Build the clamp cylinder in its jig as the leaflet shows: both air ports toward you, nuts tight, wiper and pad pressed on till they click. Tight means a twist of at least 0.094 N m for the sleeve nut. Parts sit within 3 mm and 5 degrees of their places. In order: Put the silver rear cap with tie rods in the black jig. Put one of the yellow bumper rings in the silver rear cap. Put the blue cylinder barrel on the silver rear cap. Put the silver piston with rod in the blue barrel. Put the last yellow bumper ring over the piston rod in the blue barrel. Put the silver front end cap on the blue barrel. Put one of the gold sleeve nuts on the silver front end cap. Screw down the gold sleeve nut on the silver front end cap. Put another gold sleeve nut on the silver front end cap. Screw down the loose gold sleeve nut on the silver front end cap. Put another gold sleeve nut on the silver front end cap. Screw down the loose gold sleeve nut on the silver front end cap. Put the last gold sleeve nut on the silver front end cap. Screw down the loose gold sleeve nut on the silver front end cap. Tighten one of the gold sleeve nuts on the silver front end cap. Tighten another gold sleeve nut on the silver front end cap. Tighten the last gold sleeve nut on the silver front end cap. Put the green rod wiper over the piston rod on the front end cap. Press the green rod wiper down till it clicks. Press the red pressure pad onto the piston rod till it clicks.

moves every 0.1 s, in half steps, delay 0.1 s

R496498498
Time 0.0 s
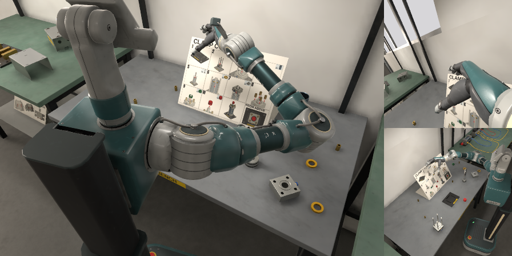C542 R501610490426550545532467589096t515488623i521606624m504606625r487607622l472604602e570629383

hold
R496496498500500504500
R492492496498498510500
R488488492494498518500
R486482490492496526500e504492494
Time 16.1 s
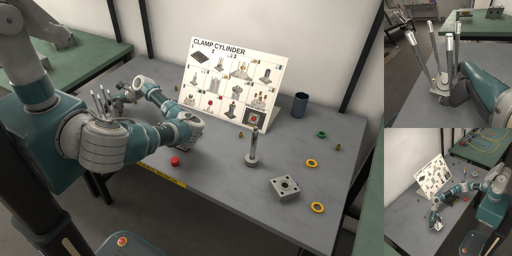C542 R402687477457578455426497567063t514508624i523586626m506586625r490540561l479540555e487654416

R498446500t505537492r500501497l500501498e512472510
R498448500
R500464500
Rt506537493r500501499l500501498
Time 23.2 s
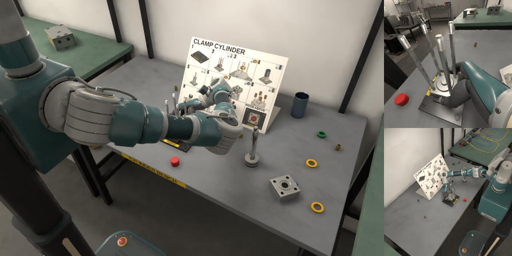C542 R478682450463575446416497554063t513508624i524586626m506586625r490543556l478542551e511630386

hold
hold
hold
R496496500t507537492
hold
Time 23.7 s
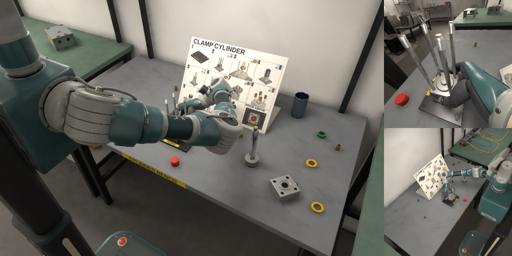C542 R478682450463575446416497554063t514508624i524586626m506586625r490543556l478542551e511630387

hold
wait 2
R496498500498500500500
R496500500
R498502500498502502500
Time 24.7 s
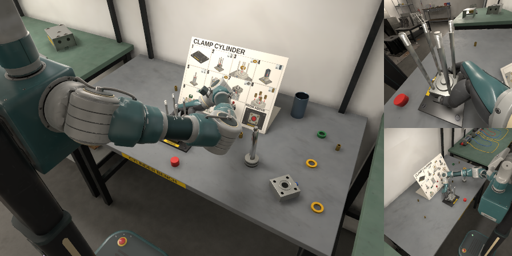C542 R478683450462574445416497555063t516508624i524586626m506586625r490543556l478542551e511631387

R496502502
R496504500
R496506498
R496506498
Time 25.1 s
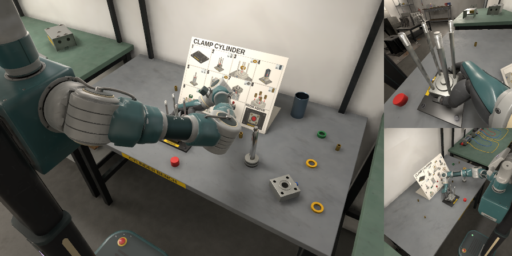C542 R478683450462575445416497554063t516508624i525586626m507586625r490543556l478542551e510631388

R496508496
R498510496
hold
R498512498
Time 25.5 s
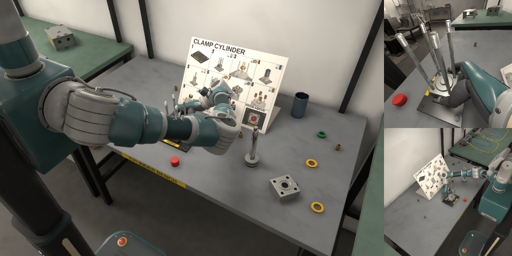C542 R478683450461575446416496555063t516508624i525585626m507585625r490543556l478542551e510631387

hold
hold
hold
R496508498
R496504498
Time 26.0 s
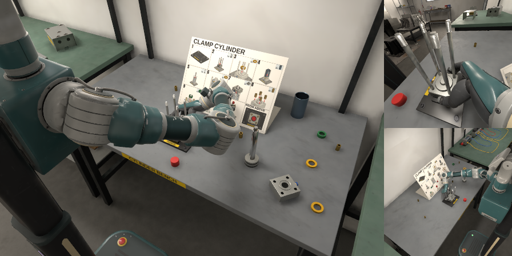C542 R478684451461574446416495554063t516507624i525585625m508585624r490543556l478542551e510632388

R496496498
R496490496
R498488498
R498486498
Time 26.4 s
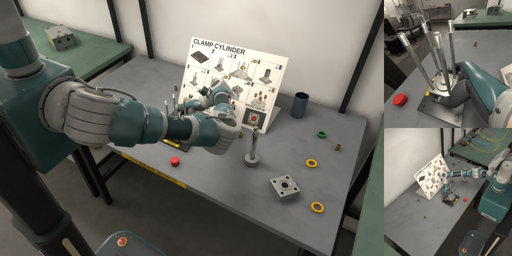C542 R478683450462574445416497555063t516508624i524586625m506586625r490543556l478542551e511631387

hold
hold
hold
R498496502
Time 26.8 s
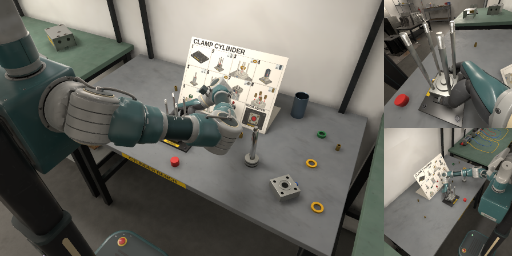C542 R478682450462575445416497554063t516508624i524586625m505586625r490543556l478542551e511631387

R498498502
R498500502500498500500
R498502502
R496500502
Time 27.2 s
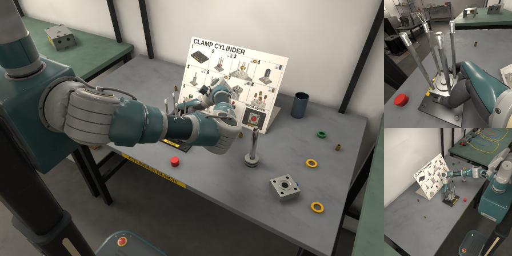C542 R478683450462574445416497554063t516508624i524586625m505586625r490543556l478542551e510631388

R496500500
R496500498e502496502
R498502496e502496502
R498504496e500498502
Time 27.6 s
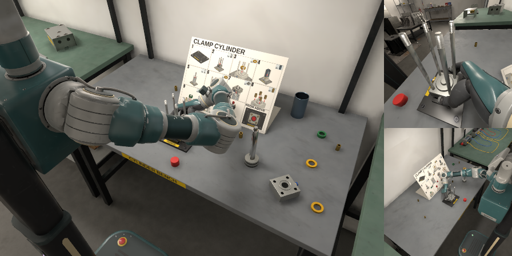C542 R477683451462575445416497554063t516508624i524586625m506586625r490543556l478542551e510631388

R498506496
R500506496
R500508498t503538492i498482498m499484498
hold
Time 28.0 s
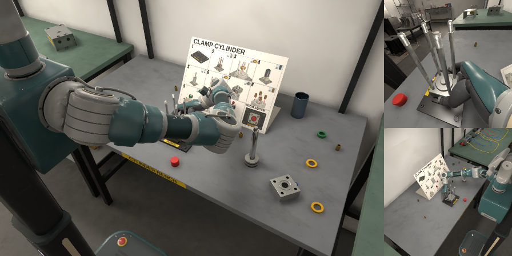C542 R478683451462575446416496554063t516508624i525586625m507586625r490543556l478542551e511631388

R498510500
R498512498
R498512498
R498514498
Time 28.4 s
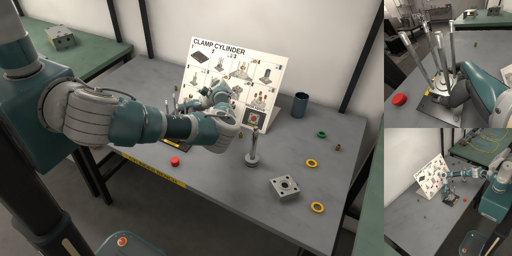C542 R478683451461575446416495554063t516508624i524586625m507586625r490543556l478542551e510631388

hold
R496512496
R496512496496500496500
hold
hold
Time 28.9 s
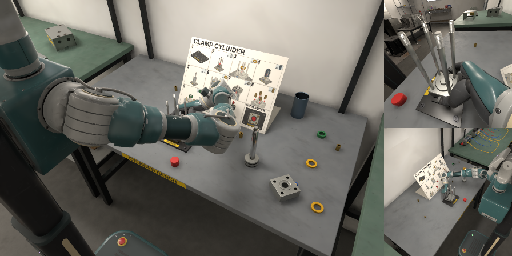C542 R478684451461574446416495554063t516508624i525586625m508586625r490543556l478542551e510631388

R496508496
R496504496
R496498496
R496492498
R496488498
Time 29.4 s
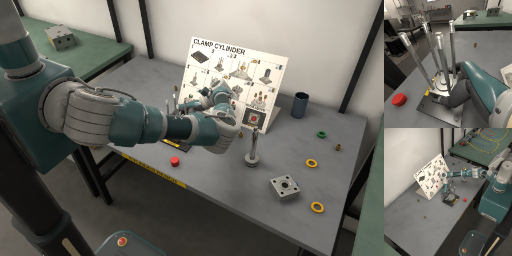C542 R478683451461574446416495554063t515508624i524586625m507586625r490543556l478542551e511631388

R498488498
R498488500
R498492500
hold
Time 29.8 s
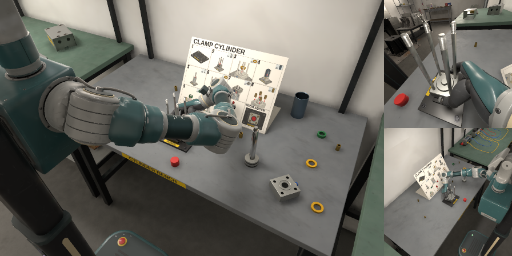C542 R478682450462574445416497554063t514508624i523586625m505586626r490543556l478542551e511630388

hold
R496496500500500498500
R496498498502502498500
R496498498502502498500
R496500496
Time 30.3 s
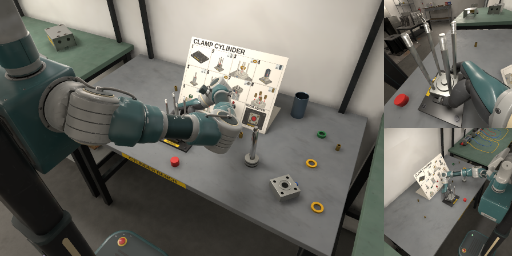C542 R477682450462575446416497554063t514508624i523586625m505586626r490543556l478542551e511630386

R498500498
hold
R500500500
R500502500
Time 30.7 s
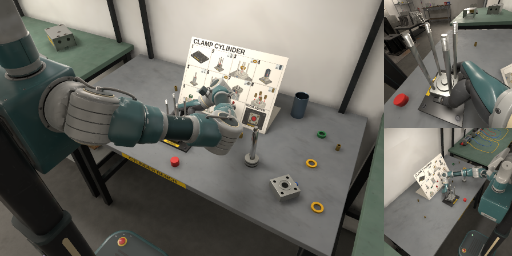C542 R478683450462575446416497555063t514508624i523586625m506586626r490543556l478542551e511631386

R500504500
R498504502
R498506502
R496506500t506537492i499481498m498482497
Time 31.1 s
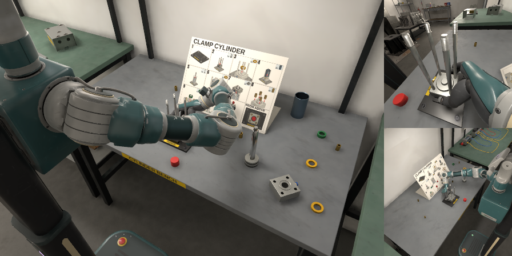C542 R478683450462575446416497555063t514508624i524586625m507586625r490543556l478542551e511631387

R496508498
R496510498
R496510498498502496500
R496512496
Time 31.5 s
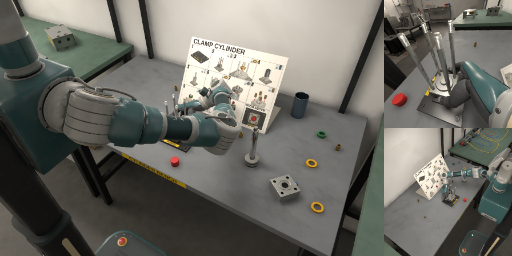C542 R477683450461575447416496555063t515508624i524586625m507585625r490543556l478542551e511631387

R498512498i499482498m497484498
R498512498
hold
hold
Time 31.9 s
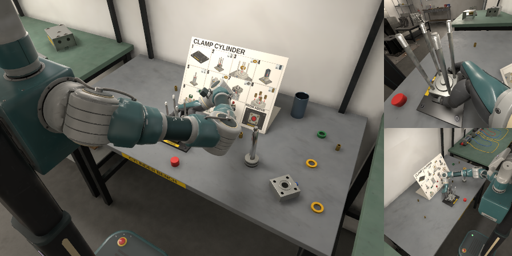C542 R478683450461575447417495555063t515508624i525585625m508585625r490543556l478542551e511631387

R498508498
R498504498
R498498498
R498490498
R496488498
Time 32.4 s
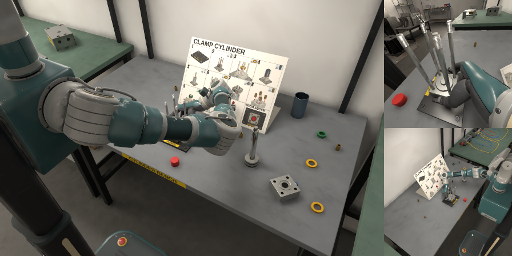C542 R478683450461575447417496555063t515508624i525586625m507586625r490543556l478542551e511631387

R496486500
hold
hold
hold
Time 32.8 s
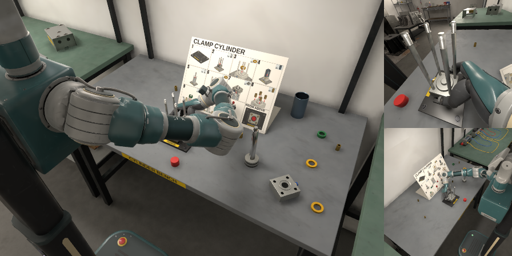C542 R477682450462575446417498555063t516508624i524586625m505586626r490543556l478542551e511631386

hold
R500498500500498500500
R500498500502498500500
R498500500502498502500
R498500500
R498502500500498500500
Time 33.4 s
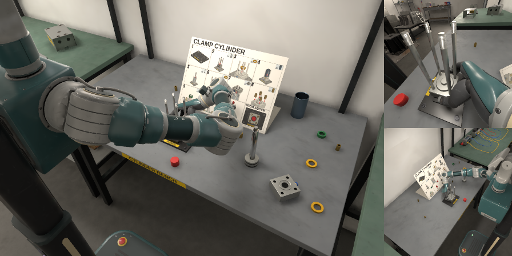C542 R478682450463576446416497554063t516508624i524586625m505586626r490543556l478542551e511631386

R498500502
R498502502
R496502502
R496504500
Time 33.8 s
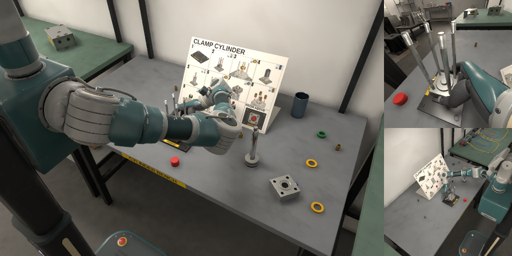C542 R478683450463576446416497554063t516508624i524586625m506586625r490543556l478542551e511631387

R494506498
hold
R496508496
R498510496
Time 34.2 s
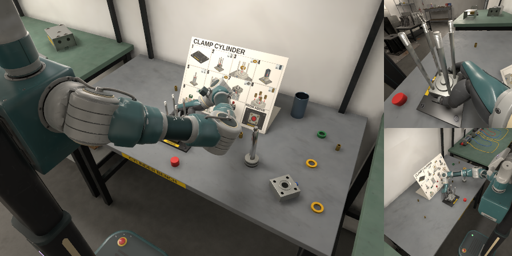C542 R478683450462576447416496554063t516508624i524586625m506585625r490543556l478542551e511631387

hold
R498512496
R498512498t502538492m498484499
R498514498
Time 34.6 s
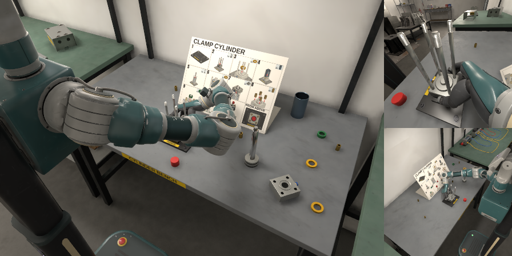C542 R478683451462576447416495554063t517508624i525586625m507585625r490543556l478542551e510632387

hold
hold
R496510496
R496506496
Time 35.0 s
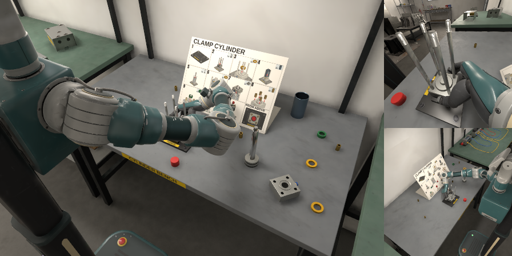C542 R478683451461576447416494554063t517508624i525586625m507585625r490543556l478542551e510632387

R496498496
R496492498e506490500
R496490498e506488500
R496488498
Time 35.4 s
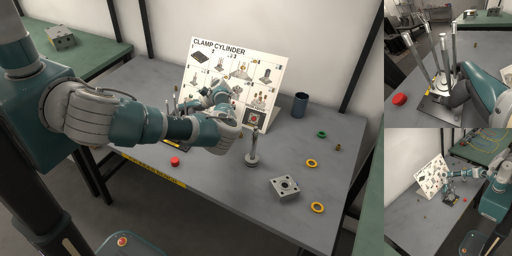C542 R478683450462576447416496554063t515508624i524586625m506586626r490543556l478542551e511631387

hold
hold
hold
R498496500500502498500
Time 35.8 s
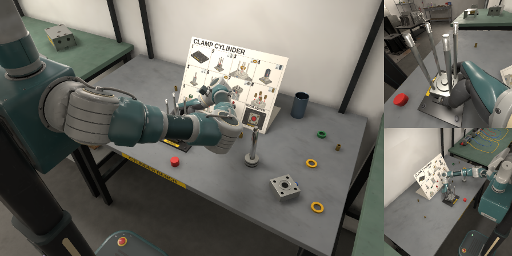C542 R478682450463576446416497554063t514508624i524586625m505586626r490543556l478542551e511630387

R498498500502502496500
R496500498502502496500
R496502498502502496500
R498504498
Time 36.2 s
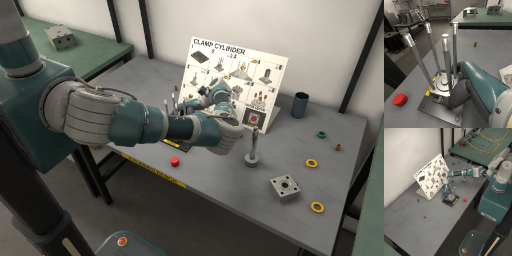C542 R477682450464577448416498555063t514508624i524586625m505586626r490543556l478542551e512630385

R498504500
hold
hold
Rt506534494i499484499m498484498
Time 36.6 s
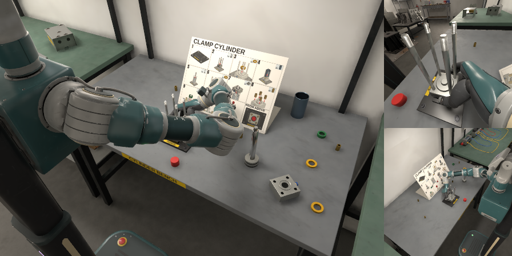C542 R477683450464577448417498555063t514508624i524586625m506586626r490543556l478542551e512630385

Rt505525497i499488500m498489499r500501499
Rt505518499i499491500m499492499
Rt503514499i500493500m499494499
Rt502512500i500495500m499495500
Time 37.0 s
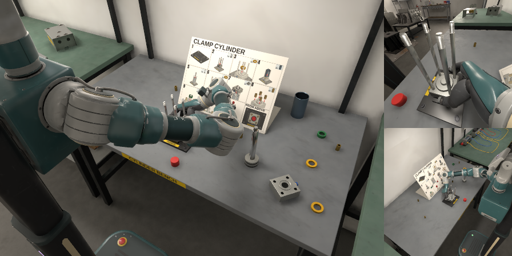C542 R477683450463577448417497555064t515507624i524586626m507586626r490544556l478542550e512630385

R498502498t501510500i500496500m499497500
Rt501508500r500499501l500500501
Rt501507500i499497500m499498500
Rt501506500r500499502l501499502
Ri500497500r500499502l501499502
Rt501505500i500498500m499499500r500499503l501499503
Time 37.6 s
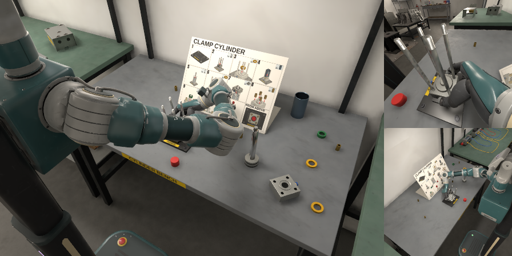C542 R477683450464577448417498555065t515506624i524587626m507586625r490542557l478541552e512630385

Rt502514500i500494500m499495500
Rt502526497i499487499m499489498
Rt504539493i498481498m499482497r500500499l500500499
Rr500501497l500501498
Rt504538492i499480498m499481497
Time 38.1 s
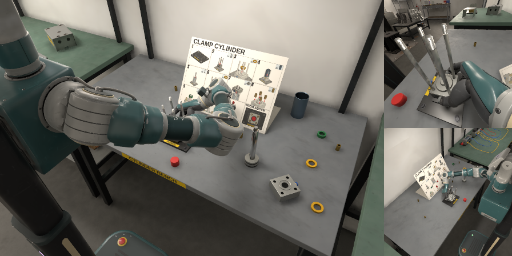C542 R477683450464577448417498555063t515508625i524586625m507586625r490542559l478541553e512630385

Rr500501498l500501498
Rr500501498
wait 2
R498500500498500500500
R498498500494500502500
R498496500490500504500
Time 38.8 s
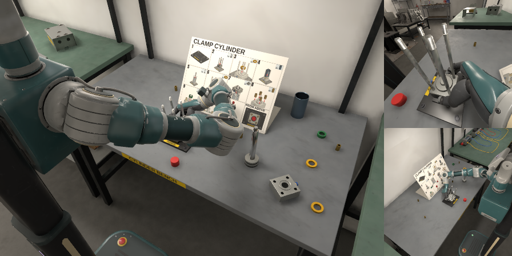C542 R477683450463577448417498555063t515508625i525586625m507586625r490543556l478542551e512630386

R498496502490500506500
R498494502490500506500
R498492502490500506500
R498492502492500504500
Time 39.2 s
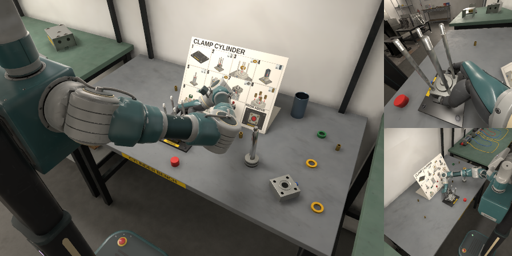C542 R478683450460571443417498555063t514508625i524586625m506586625r490543556l478542551e510631389

hold
R496494500498500500500
hold
hold
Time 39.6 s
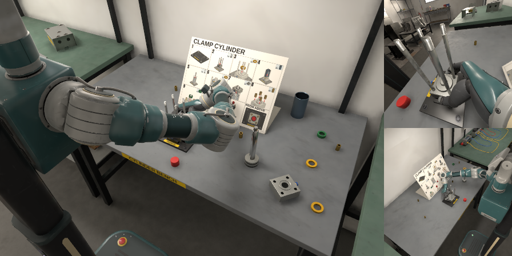C542 R478682450459569440417499556063t514508625i524586625m506586625r490543556l478542551e510631390

hold
R498498500
R498500500
R498504500498500500500t506538492m499481496
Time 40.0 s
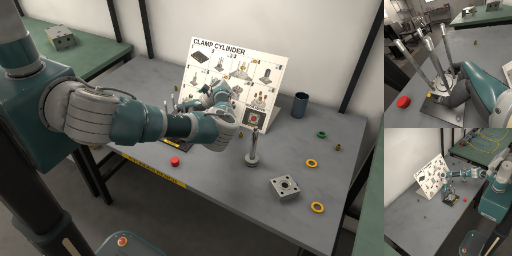C542 R478682450459569440417499556063t514508625i524586625m506586625r490543556l478542551e510631390

R498506500496500500500
R498506498
R498506498496502500500
R498506498
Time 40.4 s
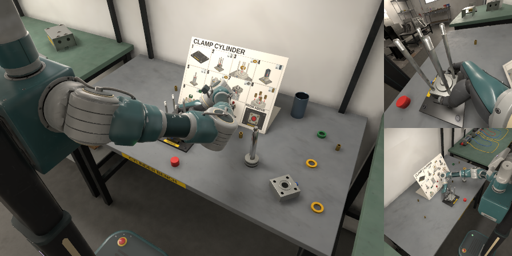C542 R478683451458568440417498556063t515508625i525586625m507586625r490543556l478542551e509631391

hold
hold
R496508496t503520498i499490500m498490499
Rt499500500i499500500m500499500
Rt500499500i500501500m500501500
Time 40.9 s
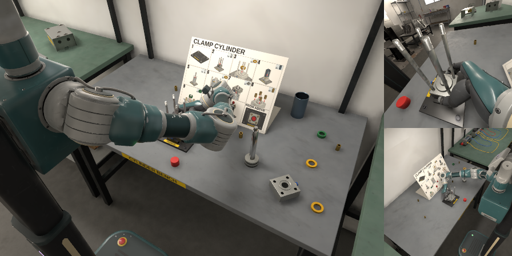C542 R478683451457567440417498556063t515508625i525586625m508586625r490543556l478542551e508632391

Rt501500500i500502500m499502501
Rt501500500i501502500m499503501
Rt501499500i500503500m499504501
Rt501492500i500508500m498511501r500498503l501498502
Rt501487499i499512500m498518500r500497504l500499503
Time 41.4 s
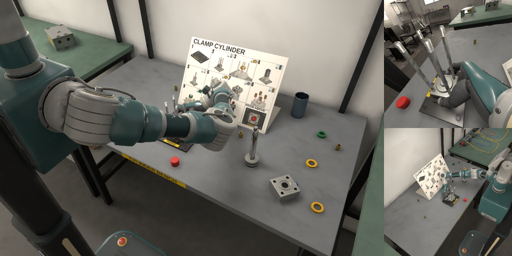C542 R478683451457567440417498556069t515504624i525590626m509587625r490543556l478542551e508632391

Rt500492500i499508500m497519500r500498507l501498506
Ri499502500m497509500
R498496500t500501500m499497500r500499503l500500502
R502492504m500493500r500500502l500500502
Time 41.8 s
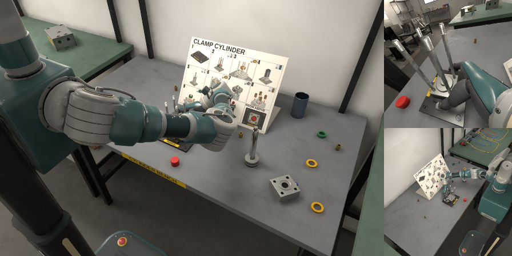C542 R477684450458567439417499556094t515494624i524599626m506606625r490540563l479539557e508632391

R508482512t500501500m501494500r500500502
R514472524
R523456536r500500501l500500501
R531440545r500500501
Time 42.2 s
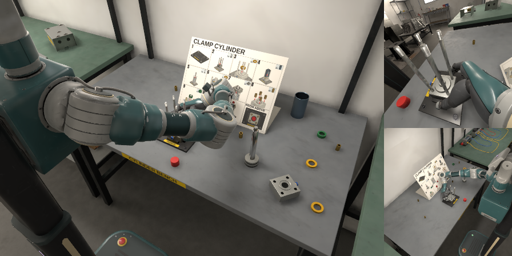C542 R480680454458567439417499556088t515495624i523599626m506599625r490540565l479539559e508629396

R537426543502502498500
R540416531502508498500e514452526
R548412509502516498500
R558412485500524498500
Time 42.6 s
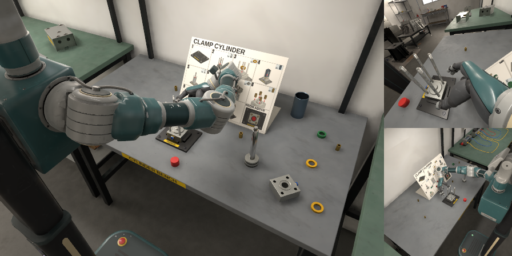C542 R487668461457568440419499558088t515495624i523599626m507598625r490540566l478539559e508623401

R571418465502534500500
R581430451502542500500
R591444441502548498500e550474393
R597456440500552498500e540472389
